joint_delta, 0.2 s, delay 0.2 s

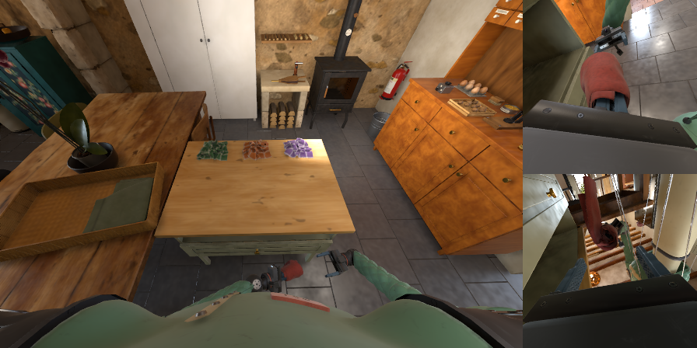R joints 4 32 -39 45 134 -107 38, 369 -332 563, -25 95 20, -97 -26 0, 90. L joints -6 24 -61 93 85 -9 -119, 323 -148 608, 30 -88 -38, -82 -4 -57, 4. Torso joints 854. Base. Head 0 50. Camera 133 -3 1608, 64 0 -77, 0 -100 0

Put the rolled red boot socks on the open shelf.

R500500500500500500501500 L564526408501447568244496 B500500500
